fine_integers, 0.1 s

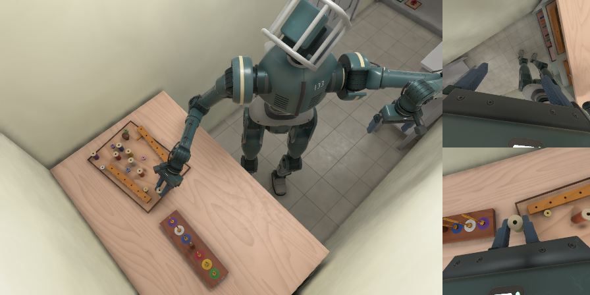R 365 -566 109, 46 -51 -72, -74 -67 0, 26. L 289 279 455, 0 0 -100, 0 -100 0, 110. Base. Camera 828 -302 1421, -45 0 -89, 3 100 -1
36487,-56606,10923,24334,-10770,9795,2622,28889,27927,45505,-31396,-23,-16,11000,0,0,0

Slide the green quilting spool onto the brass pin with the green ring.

40693,-53741,12924,24666,-10280,9929,2223,28886,27934,45464,-31397,-23,-6,11000,-4,-2,-1
